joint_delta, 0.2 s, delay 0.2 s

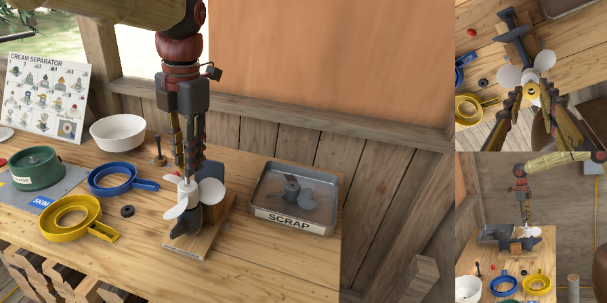R joints 22 4 19 83 0 74 -164, 541 -205 242, 0 1 -100, -62 -79 0, 30. Torso joints 109. Camera 71 -291 579, 83 0 -55, 2 -100 3

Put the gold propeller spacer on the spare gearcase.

R500500508508500483499471
